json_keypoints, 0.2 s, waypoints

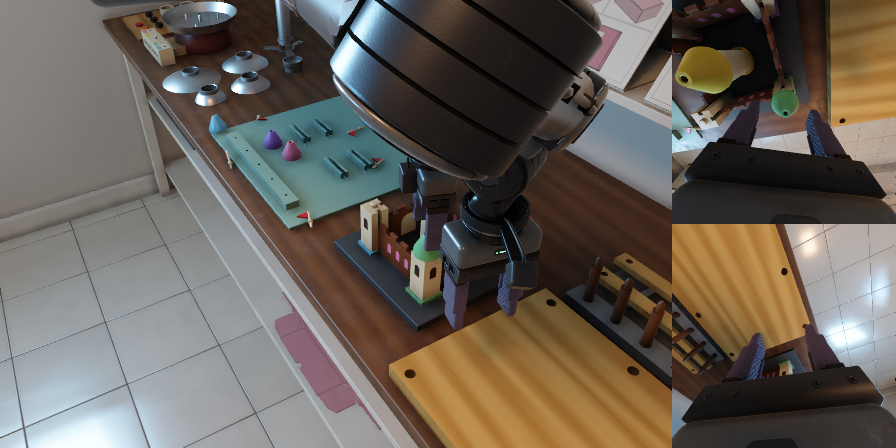R 300 -340 221, 0 0 -100, -99 -11 0, 57. L 311 -101 156, 0 0 -100, -6 -100 0, 66. Base. Camera 67 -816 748, 11 78 -61, 98 -17 -4
{"right": {"points": [299.9, -340.6, 341.5, 338.7, -336.2, 221.6, 261.8, -344.7, 221.3]}, "left": {"points": [310.7, -100.7, 276.0, 308.4, -143.7, 156.1, 313.3, -58.1, 156.0]}, "base": [0.0, 0.0, 0.000]}

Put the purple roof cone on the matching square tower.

{"right": {"points": [300.0, -340.5, 341.5, 338.8, -336.1, 221.6, 261.8, -344.6, 221.4]}, "left": {"points": [299.1, -66.4, 301.0, 296.4, -110.8, 181.1, 302.1, -22.3, 181.0]}, "base": [-0.1, 0.0, 0.000]}
